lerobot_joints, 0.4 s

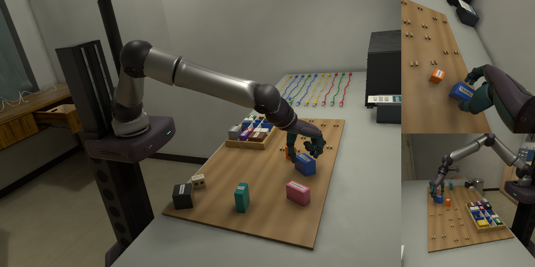R joints 32 56 43 72 -9 37 -49, 693 13 842, 0 0 -100, 73 69 0, 49, tips 15 15 125, 24 79 125, 6 79 126, -10 40 66, -21 39 60. Torso joints 577. Base. Camera 861 -785 1300, -49 77 -40, 87 47 -17
{"j1.pos": 31.8, "j2.pos": 55.9, "j3.pos": 43.5, "j4.pos": 71.9, "j5.pos": -8.7, "j6.pos": 37.0, "j7.pos": -49.0, "grip.pos": 51, "thumb_x.pos": 14.8, "thumb_y.pos": 14.8, "thumb_z.pos": 124.8, "index_x.pos": 23.6, "index_y.pos": 78.5, "index_z.pos": 125.3, "middle_x.pos": 6.2, "middle_y.pos": 79.0, "middle_z.pos": 125.6, "ring_x.pos": -9.8, "ring_y.pos": 40.3, "ring_z.pos": 66.3, "little_x.pos": -21.4, "little_y.pos": 38.8, "little_z.pos": 60.0, "t1.pos": 577.3, "forward.pos": 0.0, "left.pos": 0.0, "turn_left.pos": 0.0}

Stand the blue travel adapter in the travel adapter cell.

{"j1.pos": 31.7, "j2.pos": 56.8, "j3.pos": 43.2, "j4.pos": 72.3, "j5.pos": -8.9, "j6.pos": 35.8, "j7.pos": -49.3, "grip.pos": 51, "thumb_x.pos": 14.8, "thumb_y.pos": 14.6, "thumb_z.pos": 124.8, "index_x.pos": 23.6, "index_y.pos": 78.3, "index_z.pos": 125.2, "middle_x.pos": 5.5, "middle_y.pos": 78.9, "middle_z.pos": 125.6, "ring_x.pos": -10.0, "ring_y.pos": 40.3, "ring_z.pos": 65.7, "little_x.pos": -21.3, "little_y.pos": 38.9, "little_z.pos": 60.2, "t1.pos": 577.3, "forward.pos": 0.0, "left.pos": 0.0, "turn_left.pos": 0.0}
